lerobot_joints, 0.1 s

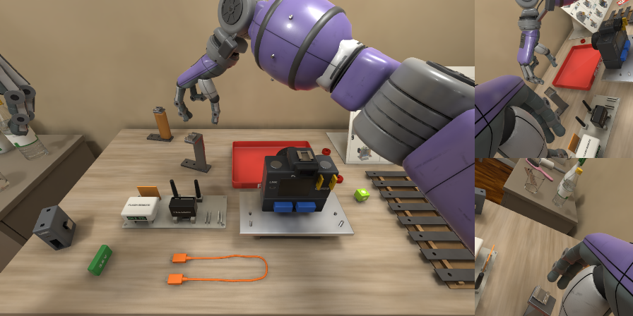R joints 123 6 -72 54 97 -74 -25, 613 89 213, -2 -2 -100, 31 95 -2, 55, tips 15 10 125, 23 81 125, 6 80 125, -10 40 66. L joints 148 84 -77 120 113 -86 4, 388 276 319, 0 0 -100, -77 64 0, 14, tips 15 -32 124, 23 -61 126, 7 -62 125, -10 -40 66. Torso joints 371. Base. Head 0 40. Camera 189 0 440, 77 0 -64, 0 -100 0
{"right_j1.pos": 123.0, "right_j2.pos": 5.9, "right_j3.pos": -72.2, "right_j4.pos": 54.0, "right_j5.pos": 96.7, "right_j6.pos": -73.6, "right_j7.pos": -24.7, "right_grip.pos": 57, "right_thumb_x.pos": 15.0, "right_thumb_y.pos": 9.8, "right_thumb_z.pos": 124.7, "right_index_x.pos": 23.5, "right_index_y.pos": 80.5, "right_index_z.pos": 125.4, "right_middle_x.pos": 6.4, "right_middle_y.pos": 79.5, "right_middle_z.pos": 125.1, "right_ring_x.pos": -9.8, "right_ring_y.pos": 40.1, "right_ring_z.pos": 65.9, "left_j1.pos": 148.0, "left_j2.pos": 83.7, "left_j3.pos": -76.5, "left_j4.pos": 119.7, "left_j5.pos": 113.2, "left_j6.pos": -85.6, "left_j7.pos": 3.5, "left_grip.pos": 15, "left_thumb_x.pos": 14.5, "left_thumb_y.pos": -32.1, "left_thumb_z.pos": 123.9, "left_index_x.pos": 23.5, "left_index_y.pos": -61.1, "left_index_z.pos": 125.5, "left_middle_x.pos": 6.5, "left_middle_y.pos": -61.6, "left_middle_z.pos": 125.2, "left_ring_x.pos": -10.0, "left_ring_y.pos": -40.3, "left_ring_z.pos": 65.8, "t1.pos": 371.0, "forward.pos": 0.0, "left.pos": 0.0, "turn_left.pos": 0.0, "pan.pos": 0.0, "tilt.pos": 40.0}

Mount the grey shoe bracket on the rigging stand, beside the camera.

{"right_j1.pos": 121.0, "right_j2.pos": 2.9, "right_j3.pos": -73.0, "right_j4.pos": 49.9, "right_j5.pos": 93.8, "right_j6.pos": -69.0, "right_j7.pos": -25.1, "right_grip.pos": 51, "right_thumb_x.pos": 15.0, "right_thumb_y.pos": 17.2, "right_thumb_z.pos": 124.2, "right_index_x.pos": 23.5, "right_index_y.pos": 77.3, "right_index_z.pos": 125.0, "right_middle_x.pos": 6.4, "right_middle_y.pos": 77.1, "right_middle_z.pos": 124.6, "right_ring_x.pos": -9.8, "right_ring_y.pos": 40.4, "right_ring_z.pos": 65.2, "left_j1.pos": 147.9, "left_j2.pos": 83.7, "left_j3.pos": -76.6, "left_j4.pos": 119.8, "left_j5.pos": 113.2, "left_j6.pos": -85.5, "left_j7.pos": 3.5, "left_grip.pos": 15, "left_thumb_x.pos": 14.5, "left_thumb_y.pos": -32.2, "left_thumb_z.pos": 123.9, "left_index_x.pos": 22.9, "left_index_y.pos": -61.0, "left_index_z.pos": 125.6, "left_middle_x.pos": 6.6, "left_middle_y.pos": -61.7, "left_middle_z.pos": 125.2, "left_ring_x.pos": -10.0, "left_ring_y.pos": -40.3, "left_ring_z.pos": 65.8, "t1.pos": 371.2, "forward.pos": -0.1, "left.pos": -0.1, "turn_left.pos": 0.0, "pan.pos": 0.0, "tilt.pos": 40.0}
